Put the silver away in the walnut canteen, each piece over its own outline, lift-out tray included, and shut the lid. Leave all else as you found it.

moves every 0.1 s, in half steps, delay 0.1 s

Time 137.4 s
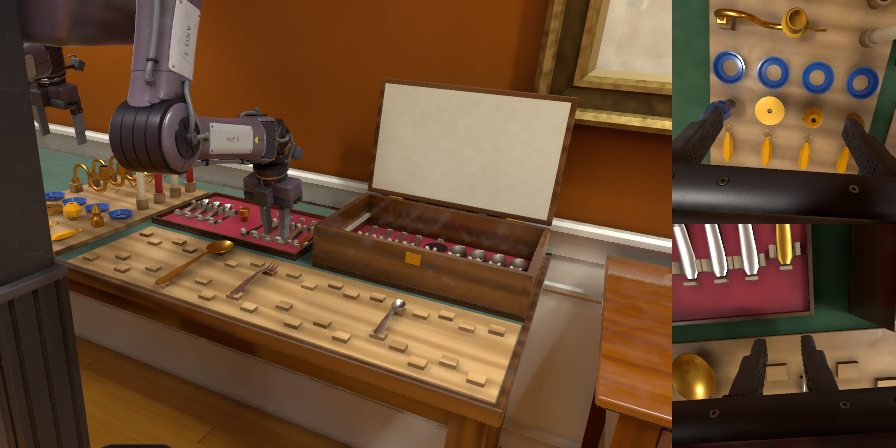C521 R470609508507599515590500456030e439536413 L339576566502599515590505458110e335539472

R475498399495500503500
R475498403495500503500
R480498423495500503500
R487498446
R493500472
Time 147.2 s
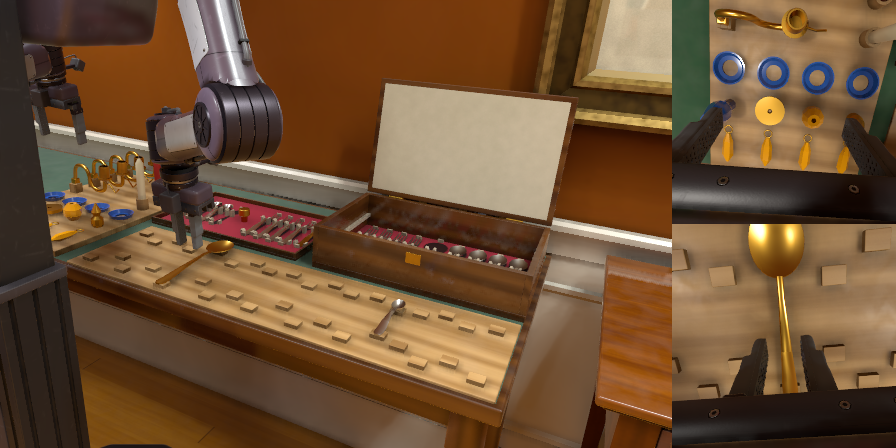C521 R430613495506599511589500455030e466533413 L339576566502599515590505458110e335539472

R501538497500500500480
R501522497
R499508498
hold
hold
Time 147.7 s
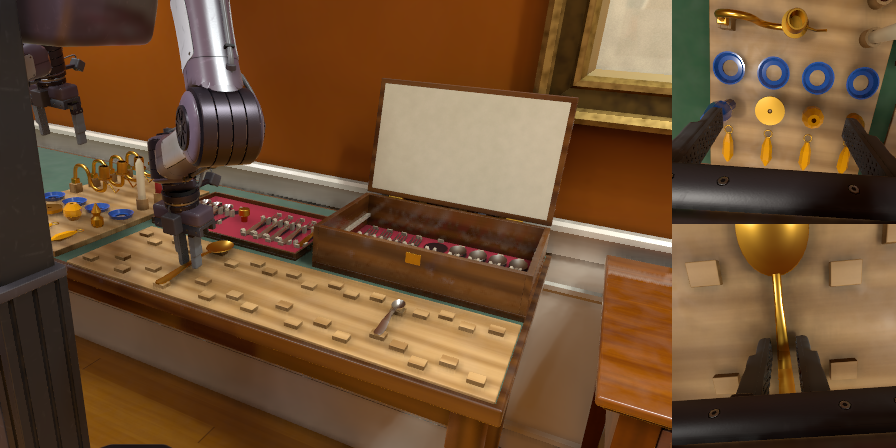C521 R430620495505599510590500456012e463534414 L339576566502599515590505458110e335539472

R499498498502500499497
hold
hold
hold
hold
R499476498
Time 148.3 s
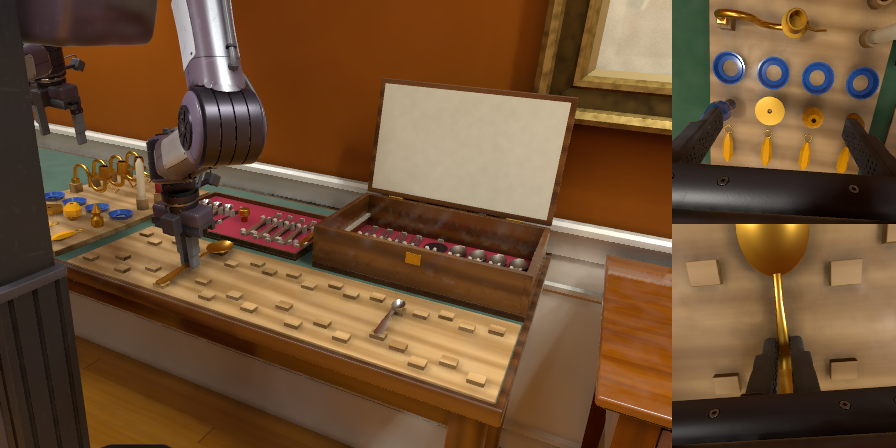C521 R430620495506599511590500456011e464534414 L339576566502599515590505458110e335539472

R504452500
R529440504503500501500
R555440507506500499500
R574448510507500496500
R589460514509500496500
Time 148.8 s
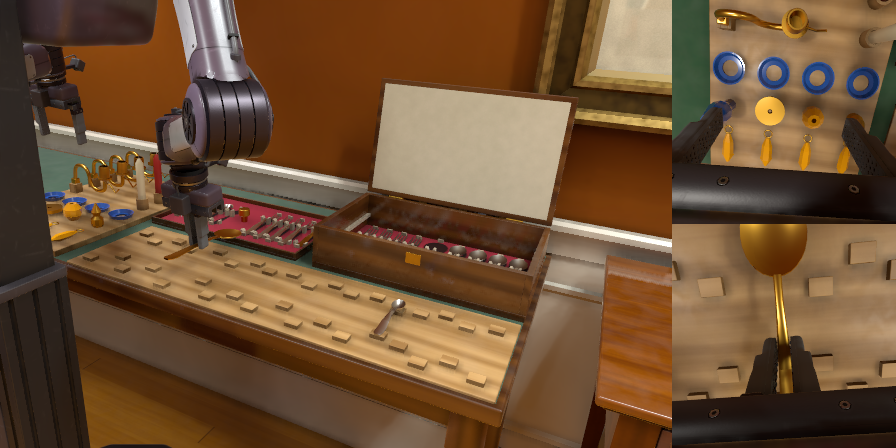C521 R438607497506599514590501456011e465529407 L339576566502599515590505458110e335539472

R595466516509500496500
R596468515506500495500
R599470516
R601472515503500496500
R602474513502502495500
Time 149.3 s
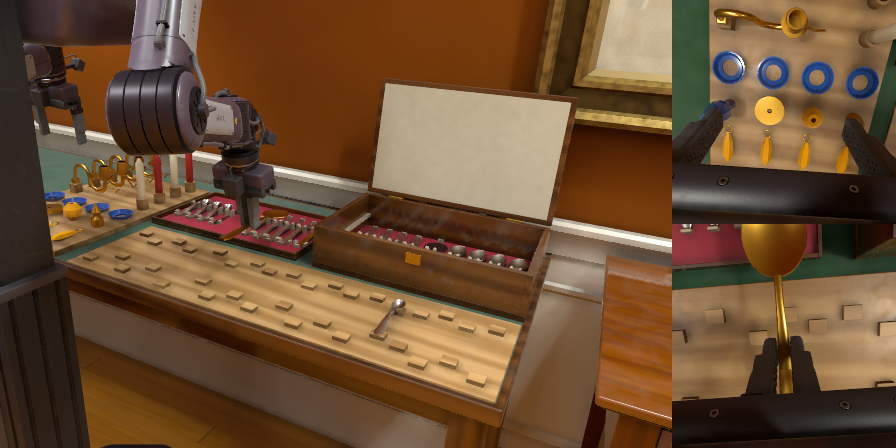C521 R465598501509598519590501456011e437531405 L339576566502599515590505458110e335539472

R603478510499502494500
R604484512496500493500
R602490513496500491500
R604494512496502491500
R605494511496502493500
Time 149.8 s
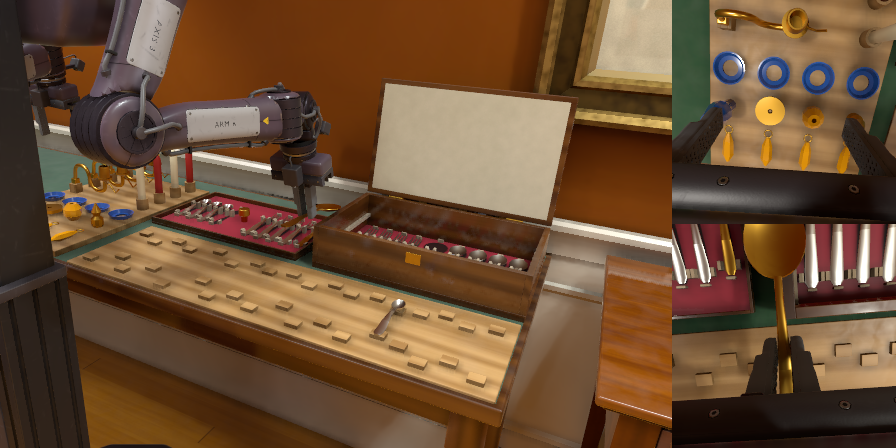C521 R493594505515597517590494456011e431540427 L339576566502599515590505458110e335539472

R602496513497502495500
R600496513
R599498512497500499500
R599502512497500504500
R597504511495500509500
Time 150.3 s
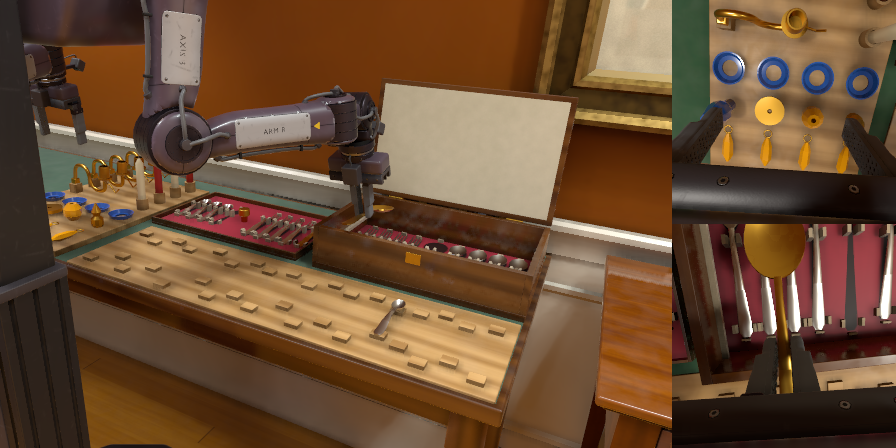C521 R521594508517598514589491456011e446545447 L339576566502599515590505458110e335539472

R596506513495500513500
R593508512497500512500
R588510511498502510500
R561522506
R530532503500500500500
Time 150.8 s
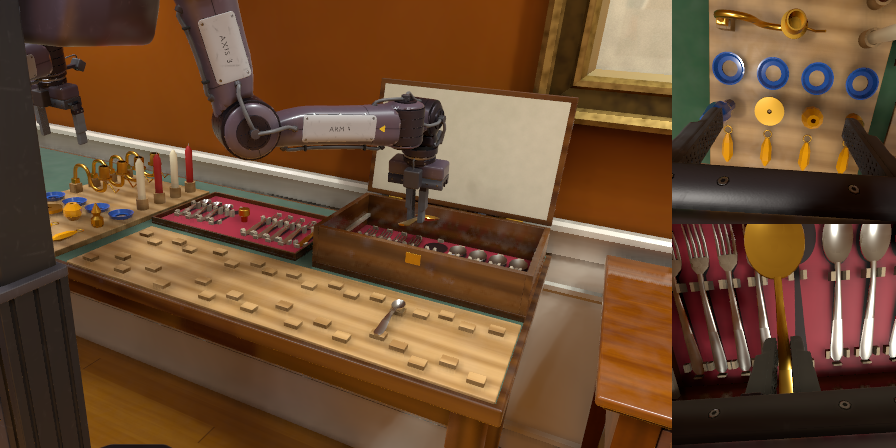C521 R547597512505599511589500455011e469540461 L340576566502599515590505458110e335539472

R508522498500500500500
hold
R496498500
hold
R497502499
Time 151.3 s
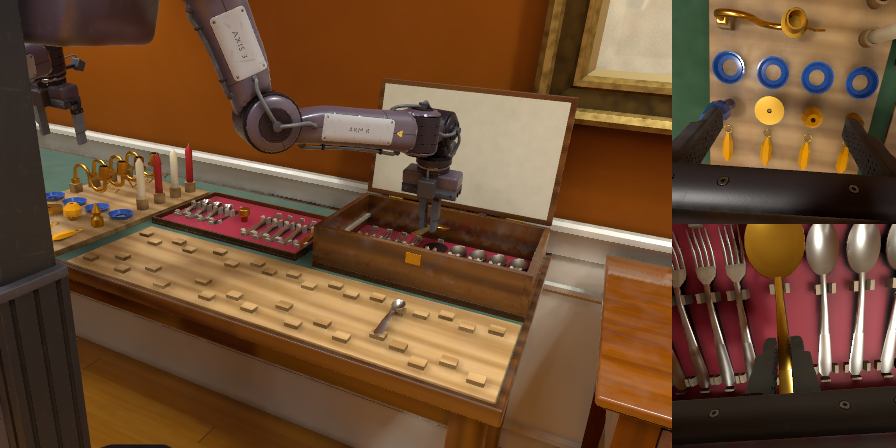C521 R549602512505599511589501455011e471539461 L340576566502599515590505458110e335539472

R497526499
R497552499
R498564496
R497562499
R497544499
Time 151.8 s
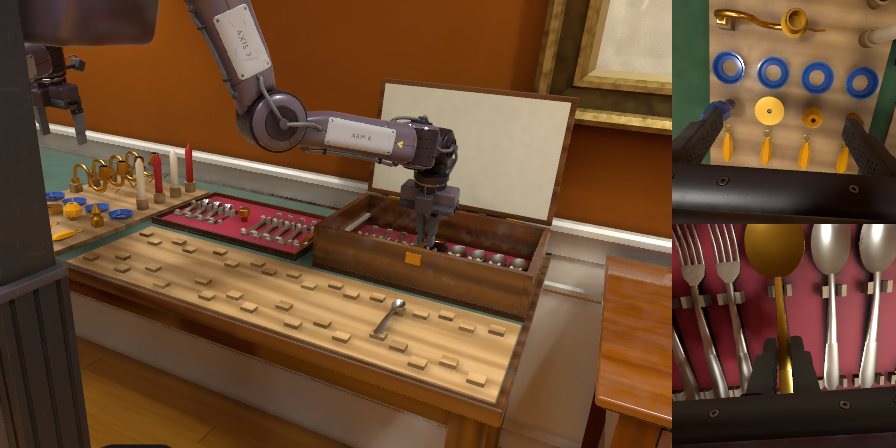C521 R549614512505599511589501455012e474538459 L340576566502599515590505458110e335539472

R497526499
R499516498
R497510499499500498508
hold
R497500499
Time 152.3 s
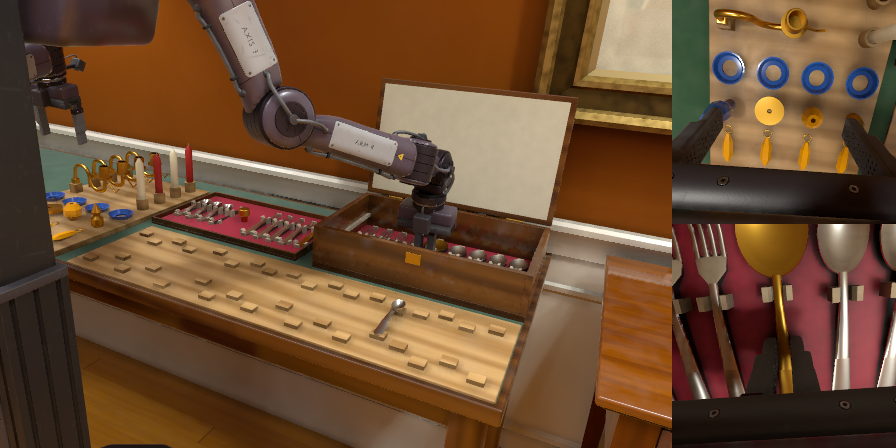C521 R549620512506599511589500455011e476538459 L340576566502599515590505458110e335539472

hold
hold
hold
hold
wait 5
R497472499
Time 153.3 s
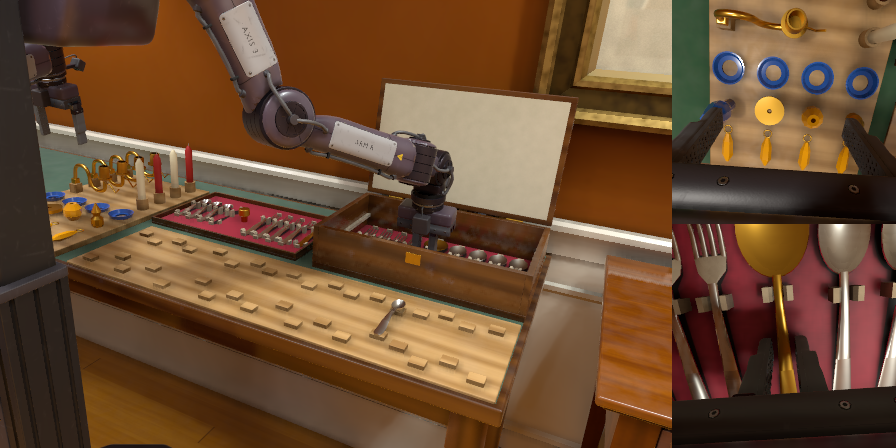C521 R549621512506599511589500455019e476538459 L340576566502599515590505458110e335539472

R496444495502500499510
R487432473503500496500
R479430448504500489500
R475432430506500481500
R472438420508500476500
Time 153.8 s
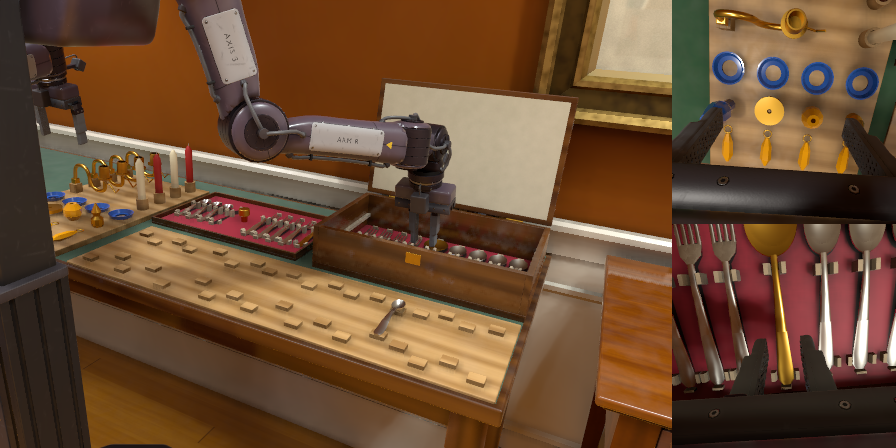C521 R546603503514598514589494455029e462543452 L340576566502599515590505458110e335539472

R470452412505500478500
R469468408502500481500
R467492405499500485500
R465512401496500491500
R463526402493500504500
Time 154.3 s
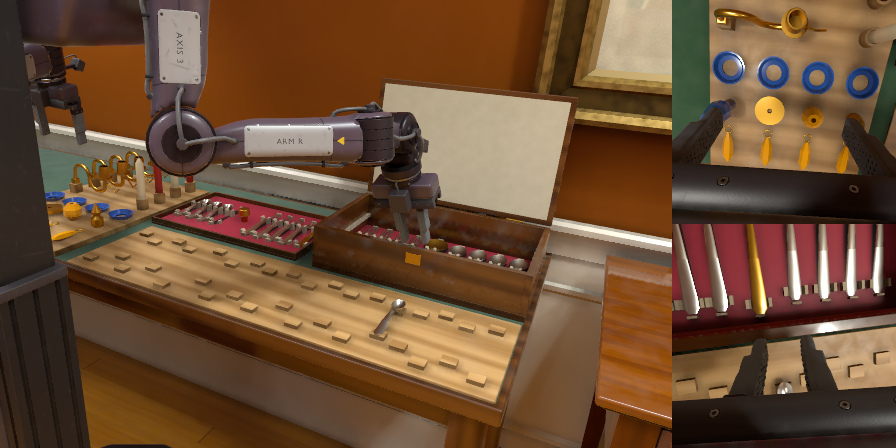C521 R537598477530594515587480455029e441543435 L339576566502599515590505458110e335539472

R461536406493500517500
R459540407493500528500
R459538411497500530500
R463532429499500525500
R471524450499500516500
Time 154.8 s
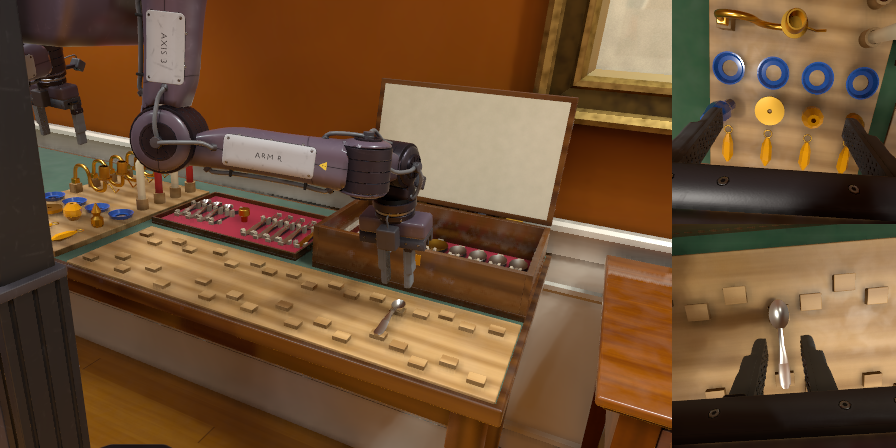C521 R526607453509599511590497456029e440545445 L340576566502599515590505458110e335539472

R486510471499500507500
R495502489
hold
hold
hold
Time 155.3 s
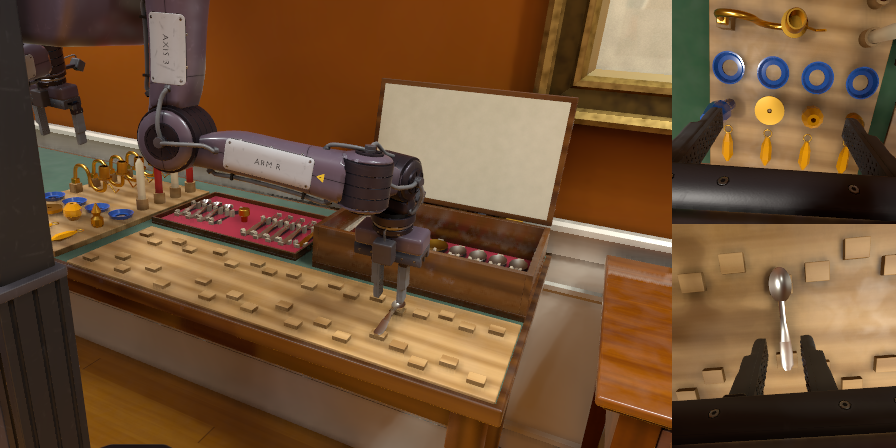C521 R525609450506599511590500456029e441545446 L340576566502599515590505458110e335539472

hold
R500524500
R500548500
R496550497501500502500
R496538497500500500480
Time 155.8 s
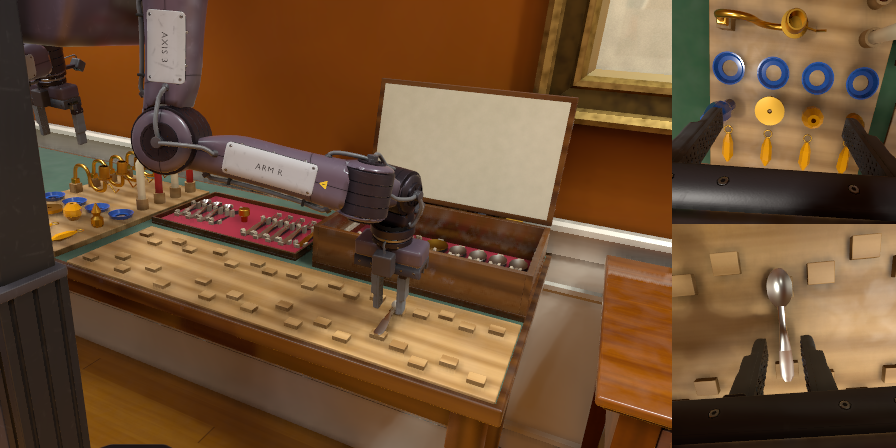C521 R525617450505599511590500456029e441544438 L340576566502599515590505458110e335539472

R497522499
R497508499
hold
hold
R499498498
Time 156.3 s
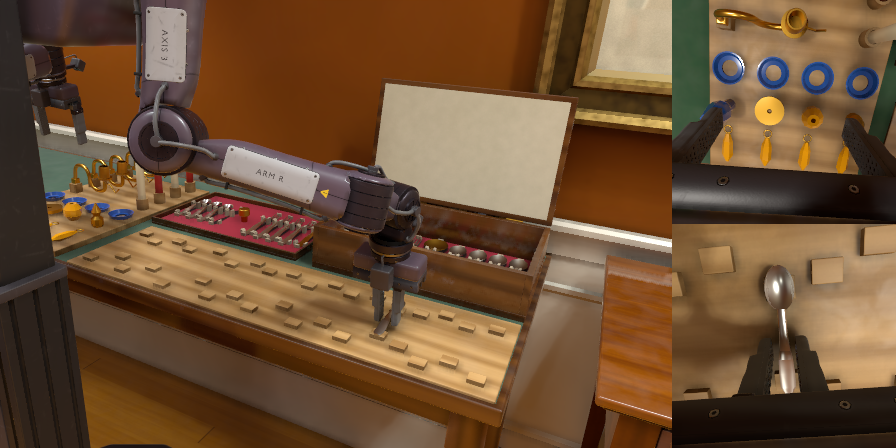C521 R525620450505599511590500456012e440544436 L340576566502599515590505458110e335539472

hold
hold
R499498498500500500497
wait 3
Re509498482
Re516494463
Re518490455
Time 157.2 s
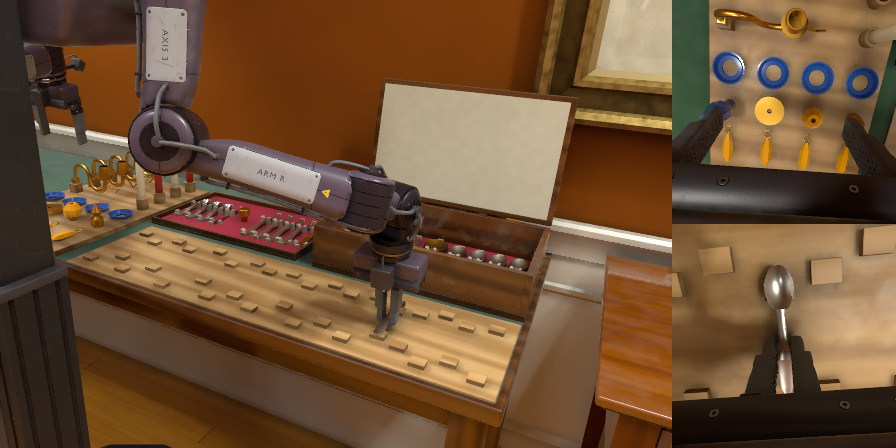C521 R525620450505599510590500456012e442543432 L340576566502599515590505458110e335539472

R497494499e518488460
R497472499e508496485
R497450504500500496500
R484438521497500486500
R469434542495498476500
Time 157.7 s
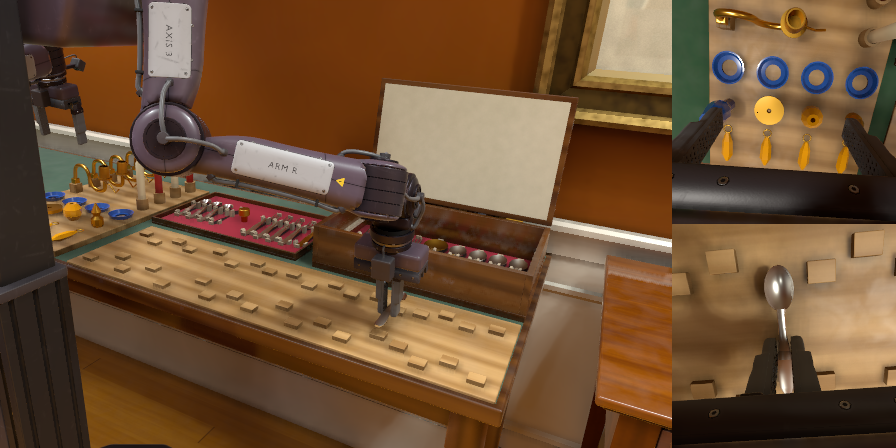C521 R525613451508599510589497455012e440542427 L340576566502599515590505458110e335539472

R458440556496500473500
R452448566500500473500
R445458574503500483500
R438464579505500493500
R438470582507498501500
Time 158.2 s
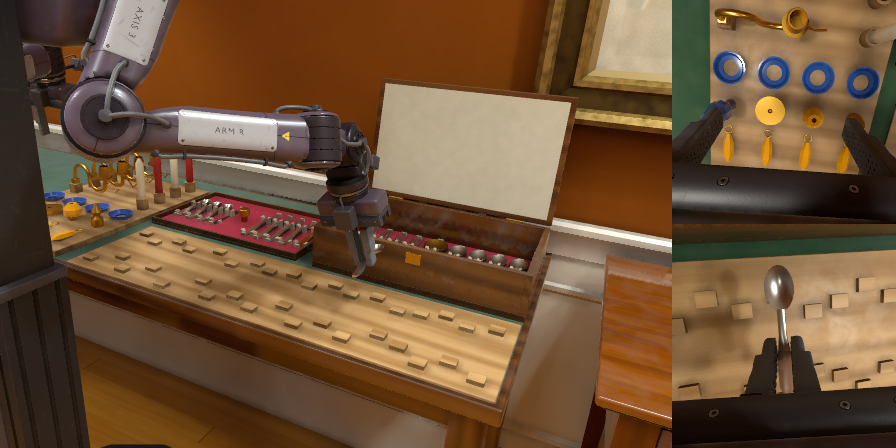C521 R512598469528596508587478456012e426533412 L339576566502599515590505458110e334539472

R436476583508498507500
R432482584508500512500
R430490585507500514500
R430498585507498514500
R430502585507498514500
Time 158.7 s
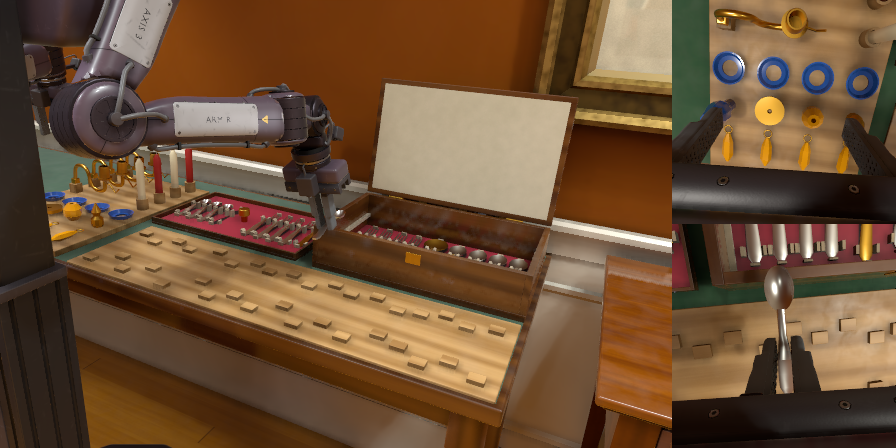C521 R493594493520597515589489455012e427535416 L339576566502599515590505458110e335539472

R431506583506500513500
R432508584507500510500
R431514583504500507500
R433516582503500505500
R435518581
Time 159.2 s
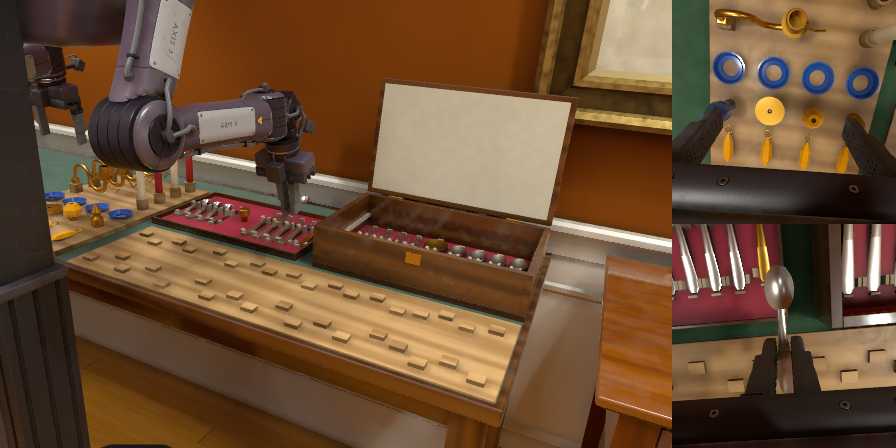C521 R474597516511598519589499455012e442540422 L339576566502599515590505458110e335539472

R434518579499500503500
R436518578496500502500
R435520581497498504500
R434522579495498504500
R431520578495500504500
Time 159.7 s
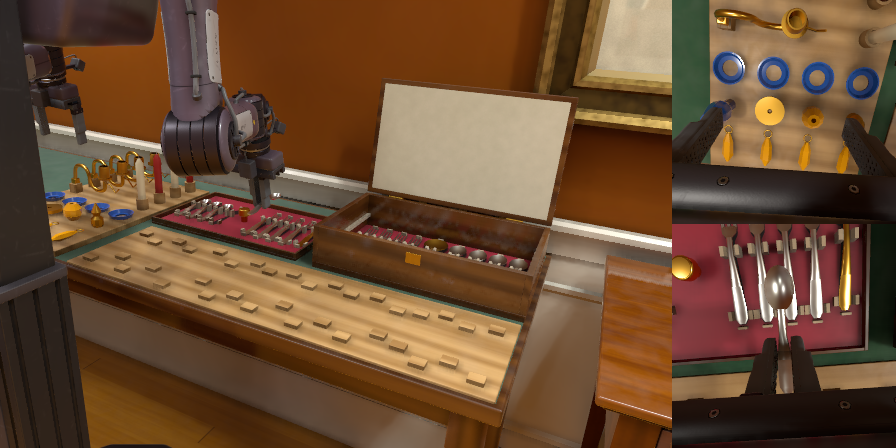C521 R457603539508598517590500455012e452545442 L339576566502599515590505458110e335539472

R434520579495500504500
R434520579495500504500
R434520579496500502500
R439520576496500502500
R451518560498500501500
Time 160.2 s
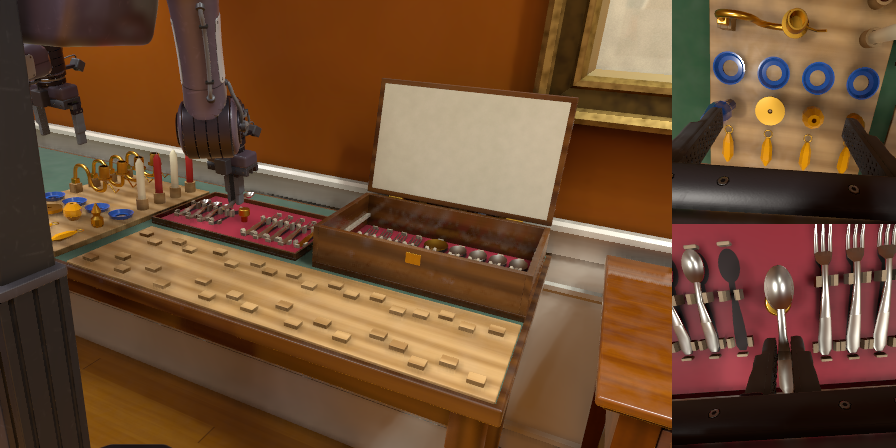C521 R439609562506599511589500455012e447542469 L339576566502599515590505458110e335539472

R465514542e492480557
R482508518
hold
hold
hold
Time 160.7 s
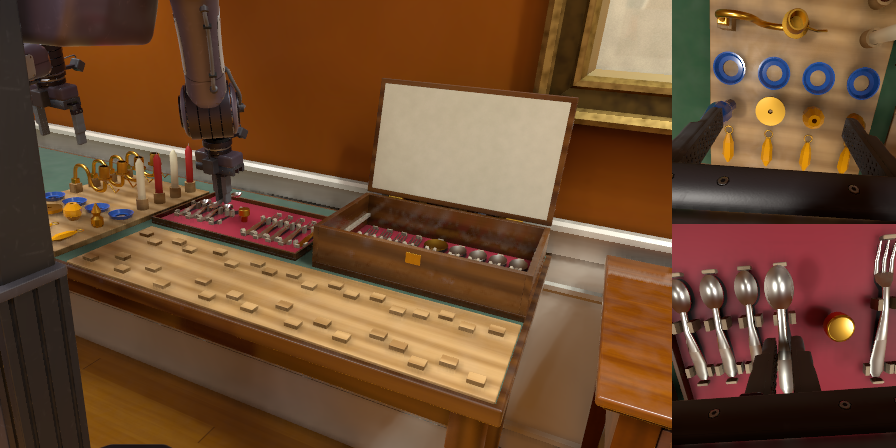C521 R432612570505599511589500455012e446540477 L339576566502599515590505458110e335539471

hold
R502500499
R502512499
R502536499e506494517
R501544497e511492522
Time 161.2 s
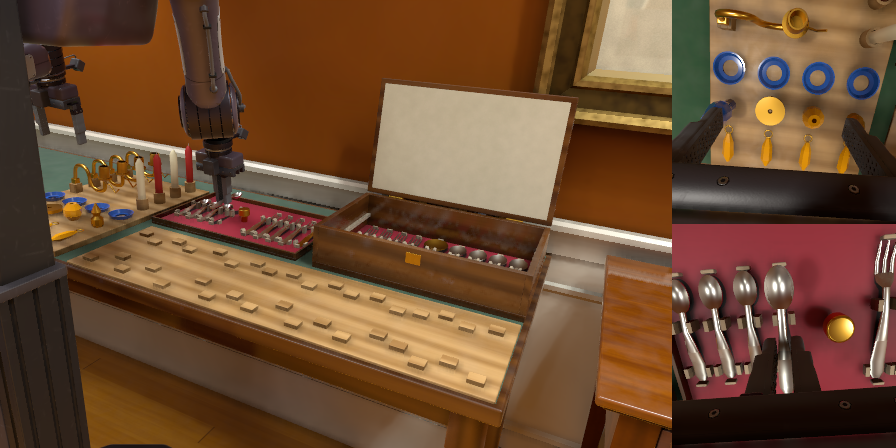C521 R432614570505599511589500455012e446539478 L339576566502599515590505458110e335539472

R501534497e509492518
R501520497e504494513
R501512497e503496512
R500508496500500500508
hold
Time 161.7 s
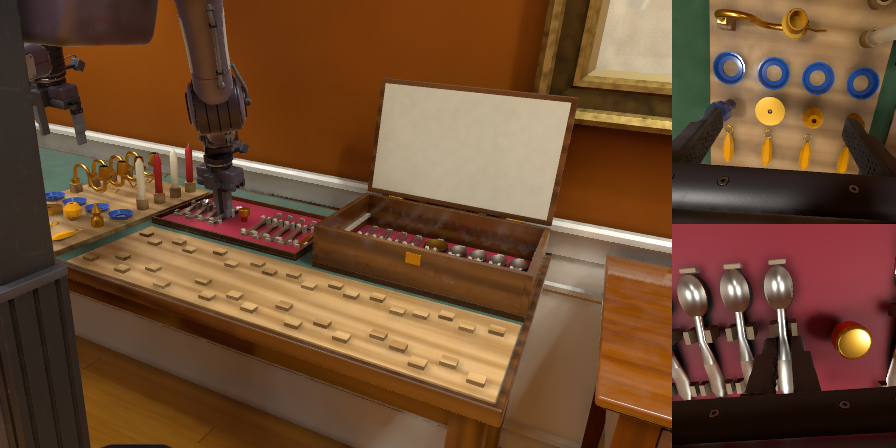C521 R432622570505599511589500455012e448538481 L339576566502599515590505458110e335539472

hold
hold
hold
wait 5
R504500498
hold
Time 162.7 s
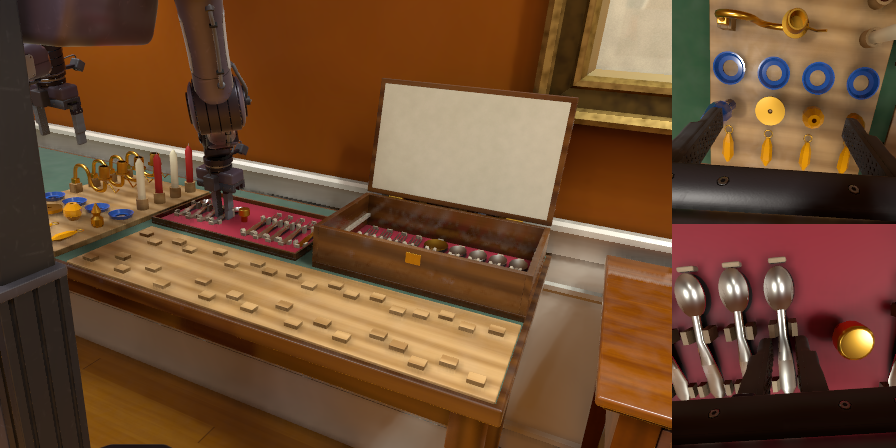C521 R432622570506599511589500455020e448538481 L339576566502599515590505458110e335539472

R503498496
hold
hold
R501482497
R501460497500500500524
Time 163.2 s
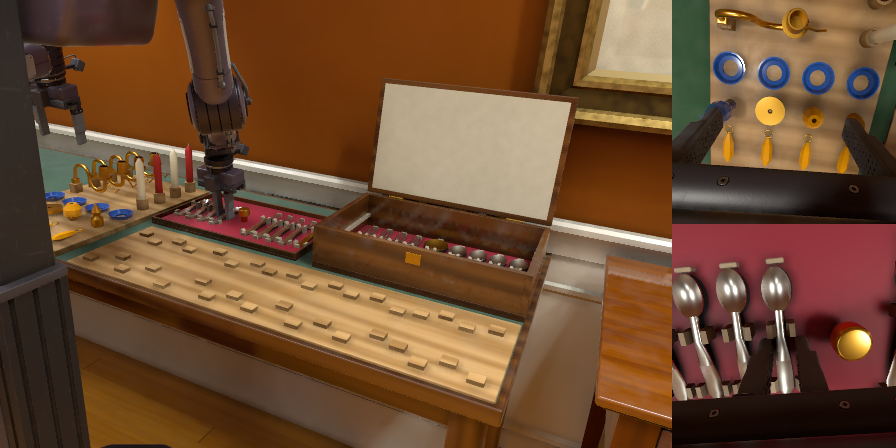C521 R433622570506599511589500455020e448538480 L339576566502599515590505458110e335539472

R505440497
R513432494
R538452490
R561482484
R559498484
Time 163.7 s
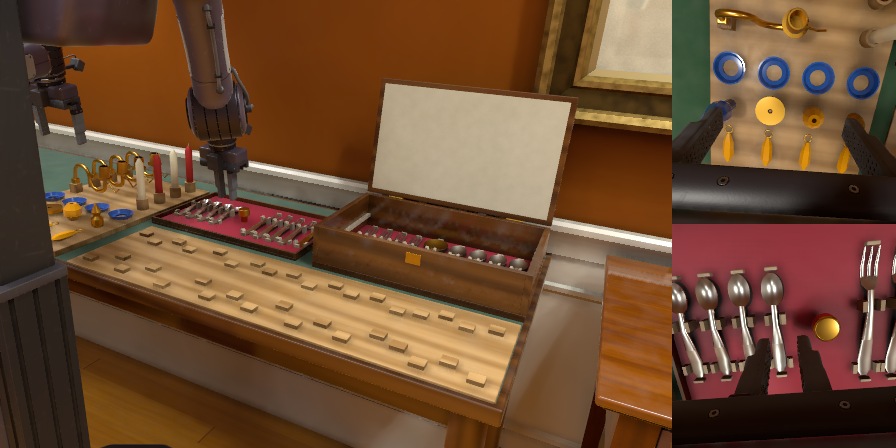C521 R438609569506599511589500455038e451540474 L339576566502599515590505458110e335539472

R541504489
R522502494
hold
hold
hold
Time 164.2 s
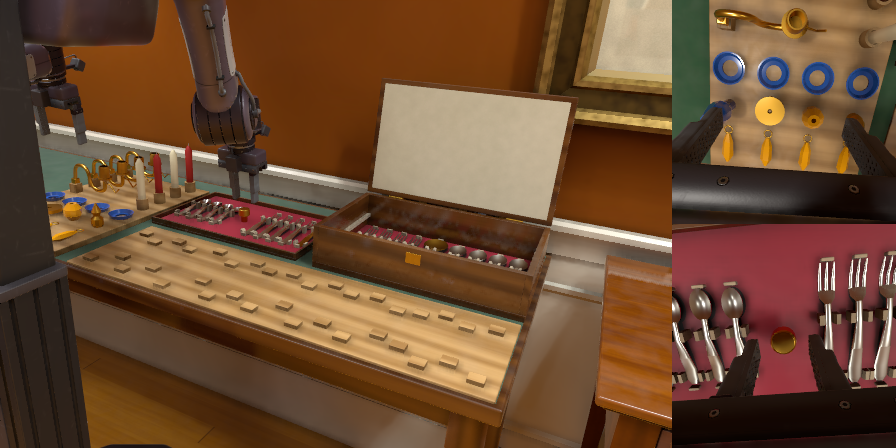C521 R446609567505599511589500455044e452541472 L339576566502599515590505458110e335539472

R501530497
R501558497
R501556497
R499542498500500500460
R499522498500500500460
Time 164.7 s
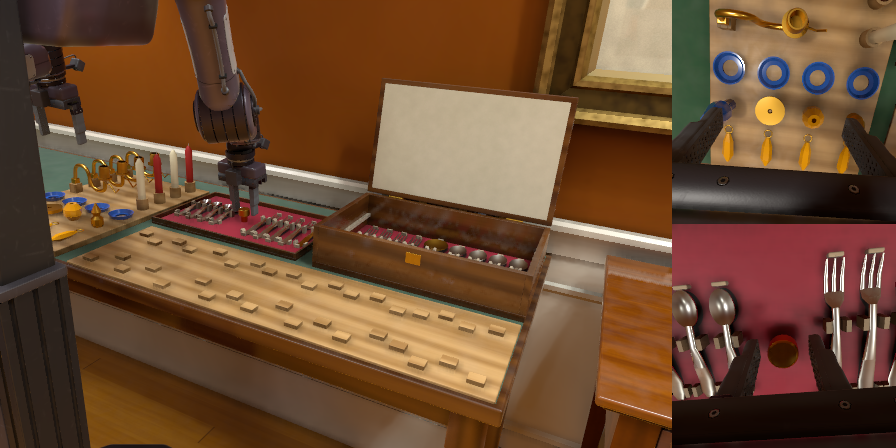C521 R446620567506599510589500455044e453540476 L339576566502599515590505458110e335539472

R499508498503500501460
hold
R500500496500500500467
hold
hold
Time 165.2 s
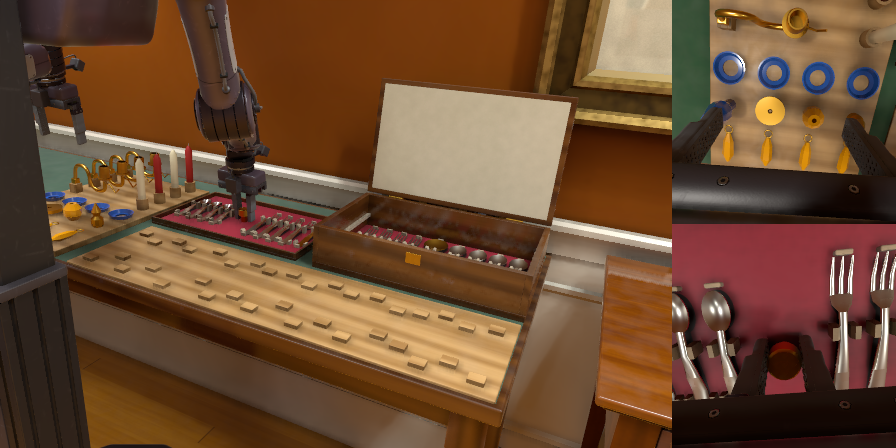C521 R446622567505599511589500455027e453540476 L339576566502599515590505458110e335539472

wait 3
R501490497
R501480497
R500458500
R500440500
R502428499
